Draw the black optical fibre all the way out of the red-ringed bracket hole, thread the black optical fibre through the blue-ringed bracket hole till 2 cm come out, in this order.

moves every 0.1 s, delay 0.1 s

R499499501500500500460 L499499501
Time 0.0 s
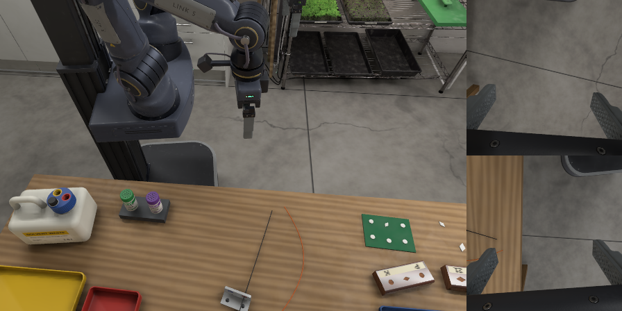C552 R506635382500600500492500600110e434548395 L541625470500600500493500600110e475556511

R500502493498497502460
R502507481495493506460
R504514467492488511500
R505518457489484515460
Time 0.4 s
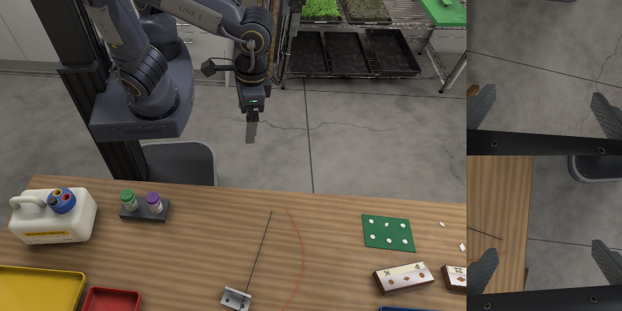C552 R507636377494600496486504599100e437548393 L541625470500600500493500600110e475556511

R505520451487482516460
R504521450486482516460
R503522449486481517460
R503522450486481517472
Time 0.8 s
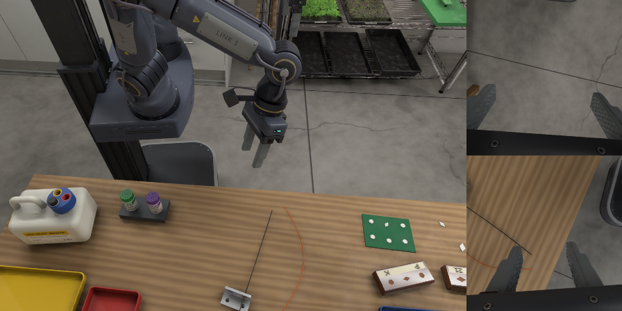C552 R509645356475594475460514590043e453552385 L541625470500600500493500600110e475556511

R502522451486481516500
R502523450486481517500
R501524451486481517500
R500524453486481516500
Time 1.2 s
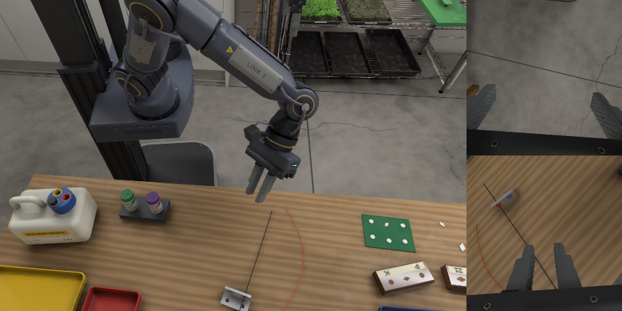C552 R510655336464579451434516574022e468560379 L541625470500600500493500600110e475556511

R498526452486481516500
R497526454487481516500e527528486
R495527458487482516500e525530486
R494525464488483514500
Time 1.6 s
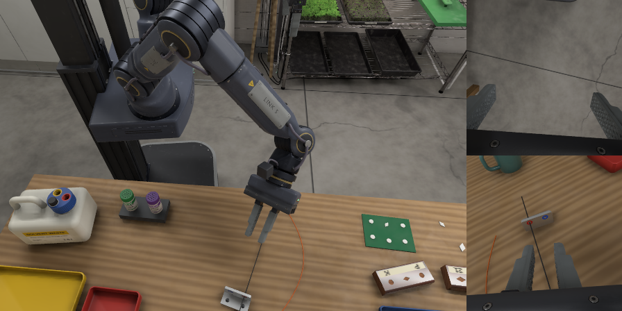C552 R510666316464559428414509551022e480571374 L541625470500600500493500600110e475556511

R494521471490486511500
R494517478492489509500
R496510487495493505500
hold
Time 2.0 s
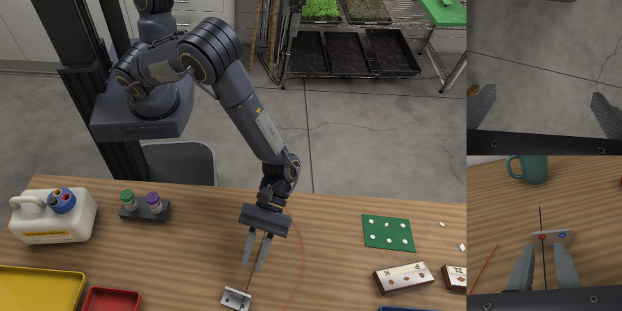C552 R508675305469544416406501534022e488581371 L541625470500600500493500600110e475556511

hold
R499498502500500500500
R500499501
hold
hold
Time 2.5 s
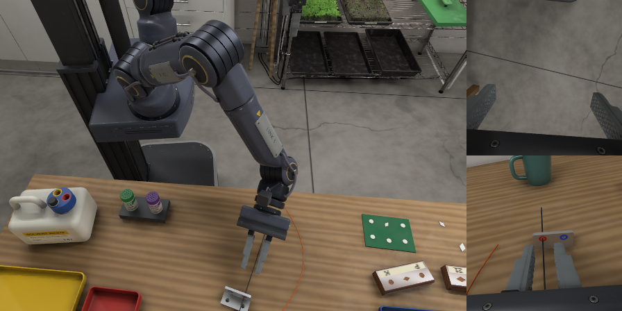C552 R508675304470543415406500533022e489582370 L541625470500600500493500600110e475556511

R497503497
R496509490
R494514484499501500500
R494515482
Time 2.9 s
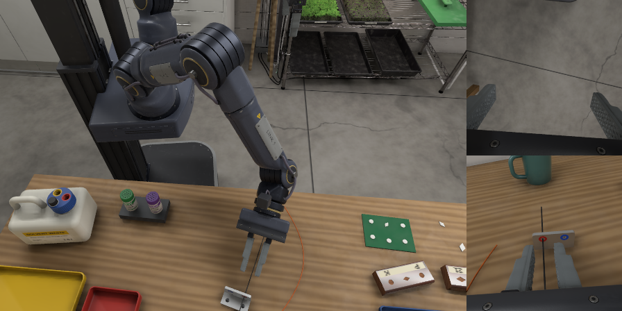C552 R508676303470543415406500533022e489584369 L541625470500600500493500600110e475556511

R495512486
R496508491
R498504495500500500500
hold
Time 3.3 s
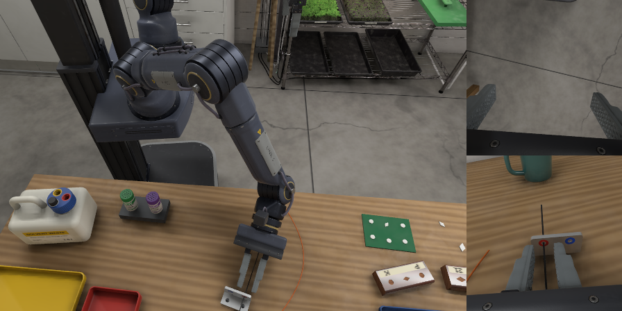C552 R506683296469542415406500534022e491589367 L541625470500600500493500600110e475556511

hold
R499498501500500500478
hold
hold
hold
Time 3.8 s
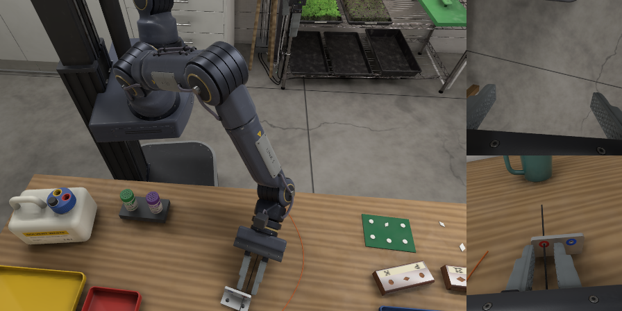C552 R506683296469542415406500534021e491590366 L541625470500600500493500600110e475556511

hold
R499499501
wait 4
R499498502
hold
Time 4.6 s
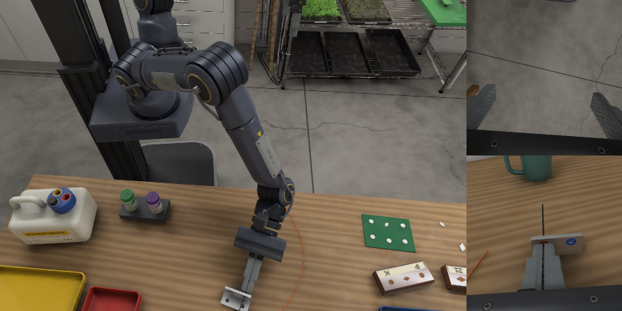C552 R506683296469542415406500534000e491590366 L541625470500600500493500600110e475556511

hold
hold
R500499505
R502500510502500499500
R506501517504500498500
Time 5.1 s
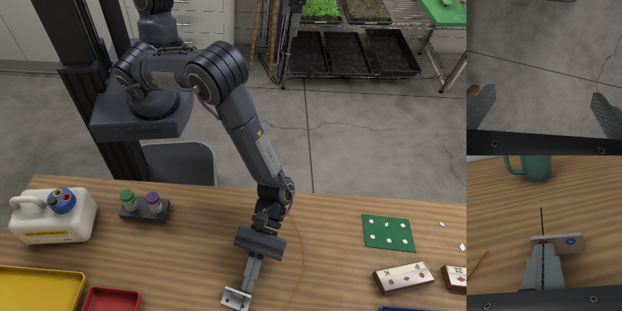C552 R506683296469542415406500534000e491589367 L541625470500600500493500600110e475556511

R508500523505500498500
R509500528506500498500
R508499528507500497500
R508497525506500497500
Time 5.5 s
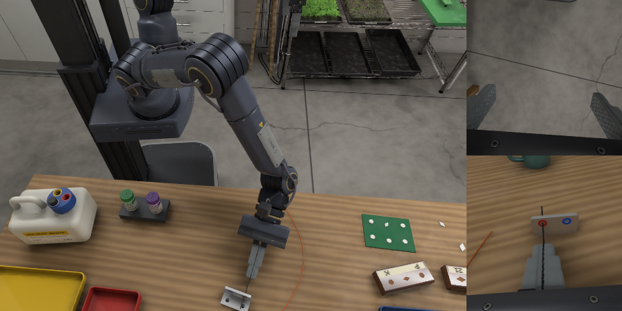C552 R509684305470549418406500534000e491586369 L541625470500600500493500600110e475556511

R504497519504500498500e496494502
R499498514
R492499508501501500500
R490499505
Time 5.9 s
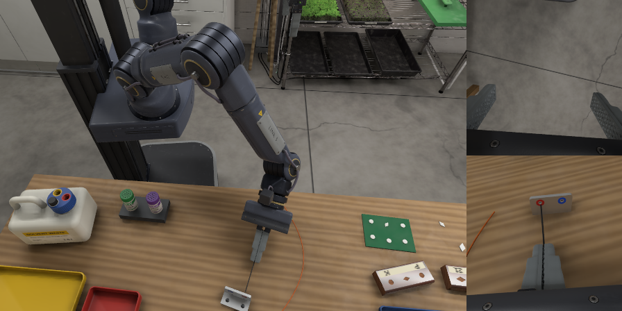C552 R511683313472555421406501534000e489583370 L541625470500600500493500600110e475557511

R489499503
hold
hold
hold
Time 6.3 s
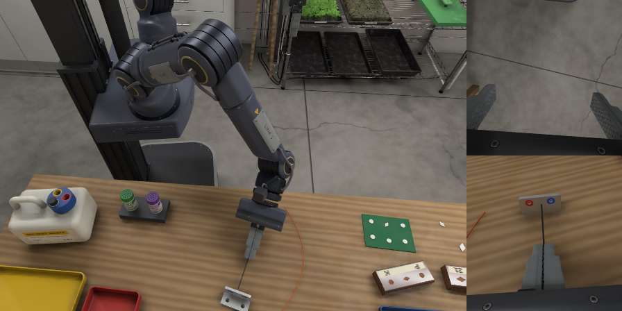C552 R508683314471555422406500535000e488582370 L541625470500600500493500600110e475557511

R495499501
R492499502
R490499502
R491499502
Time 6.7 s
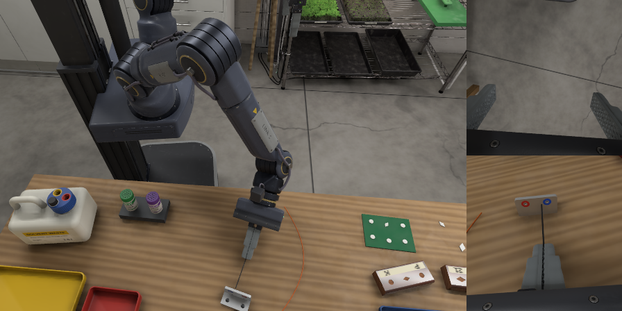C552 R506683315471555422406500535000e487581370 L541625470500600500493500600110e475557511

R494499501
hold
hold
R499499500
R499499499
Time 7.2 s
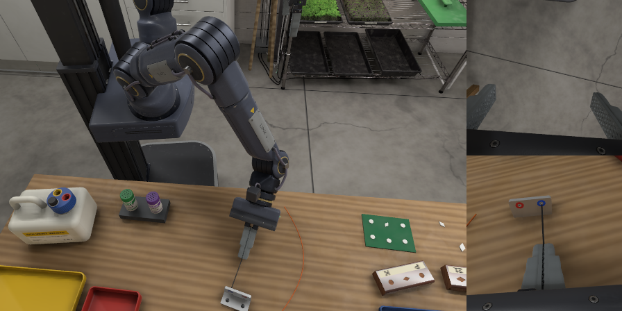C552 R504683315471555422406500535000e487581370 L541625470500600500493500600110e475557511

R498499498
R498499498
hold
R499498500
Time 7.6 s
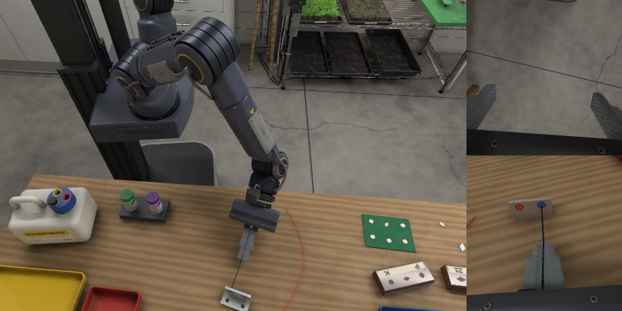C552 R504683314471555422406500535000e487581370 L541625470500600500493500600110e475557511

hold
hold
R498500497499500500500
R497501494497500501500
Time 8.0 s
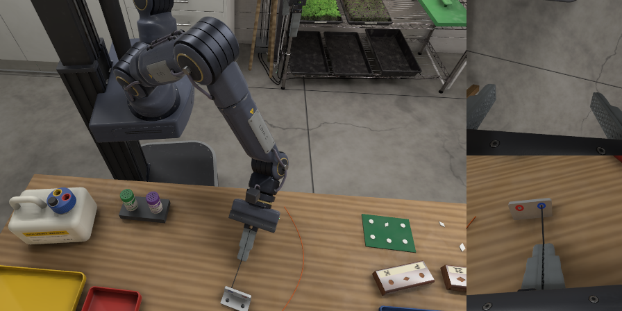C552 R504683314471555422406500535000e486581370 L541625470500600500493500600110e475557511

R495501490496500502500
R495501489495499502500
R494500488495500501500
R495499490496500501500
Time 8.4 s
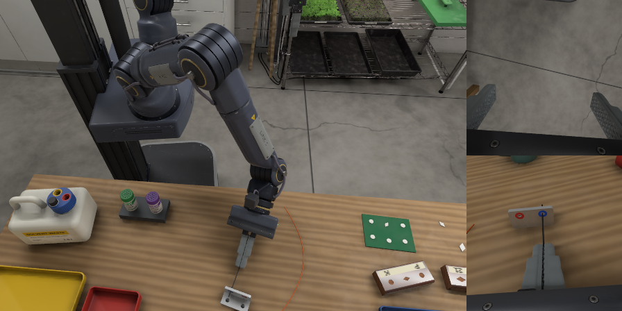C552 R502684309470550418406500534000e488583369 L541625470500600500493500600110e475557511

hold
R498499499
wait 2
R499498500500500500516
hold
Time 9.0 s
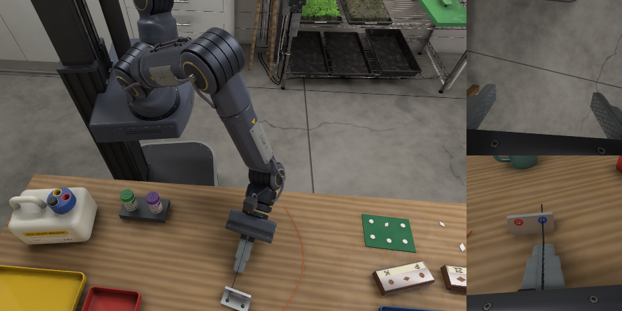C552 R501684307470548417406500534000e489585369 L541625470500600500493500600110e475557511

hold
R499499501
hold
hold
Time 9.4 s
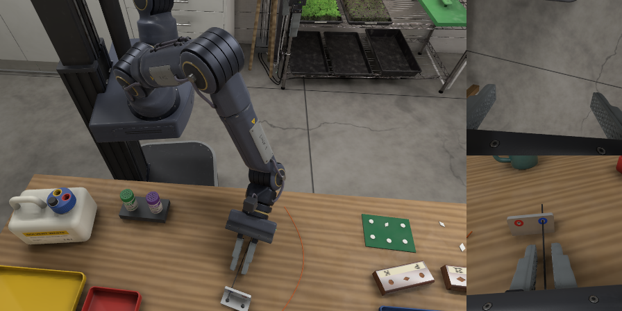C552 R501684307470548417406500534016e489584369 L541625470500600500493500600110e475557511

R499498502500500500540
R500491504500500500540
R502482507500500500540
R504469513
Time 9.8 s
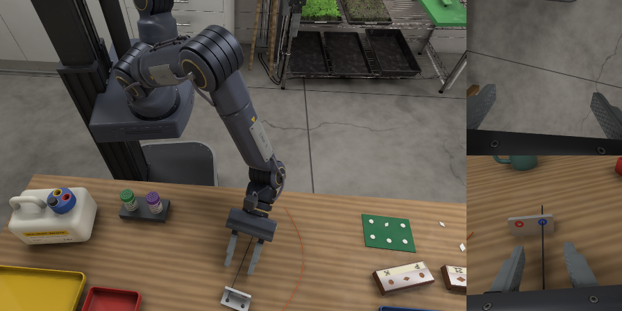C552 R502682308470548417406500534052e488584369 L541625470500600500493500600110e475557511

R506459518
R506453521e480469514
R506455521e480473513
R504463516e484479511
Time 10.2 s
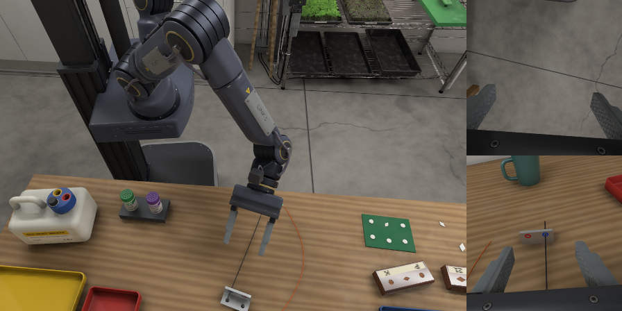C552 R504668314470548417406500534070e482573374 L541625470500600500493500600110e475556511

R503473511e489486508
R501485506
hold
hold
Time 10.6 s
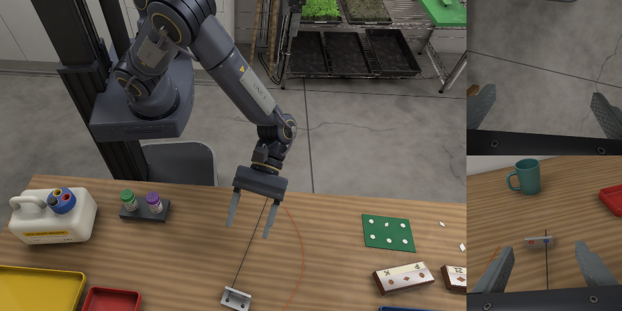C552 R505656319470548417406500534070e477566378 L541625470500600500493500600110e475556511

hold
hold
hold
hold
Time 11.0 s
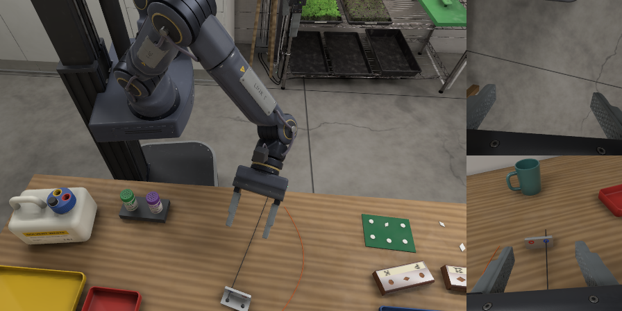C552 R506656319470548417406500534070e477566378 L541625470500600500493500600110e475556511

hold
hold
hold
hold
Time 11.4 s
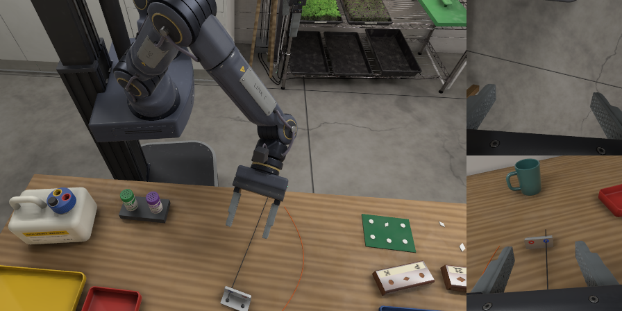C552 R506656319470548417406500534070e477566378 L541625470500600500493500600110e475556511

done
